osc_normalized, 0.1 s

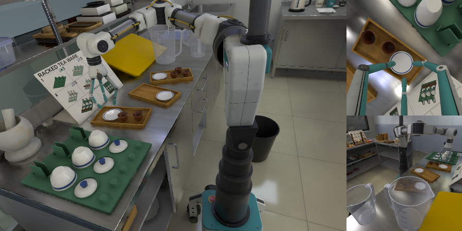R 609 -210 942, 1 3 -100, 100 -1 1, 57, tips 0 -36 200, 30 17 200, -30 17 200. Base. Camera 147 618 1475, 13 -80 -59, -99 -10 -9

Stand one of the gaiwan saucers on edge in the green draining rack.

[-0.001, -0.001, -0.006, 0.000, 0.000, 0.000, 0.00, 0.000, -0.034, 0.000, 0.034, 0.017, 0.000, -0.025, 0.018, 0.000, 0.000, 0.000, 0.000]
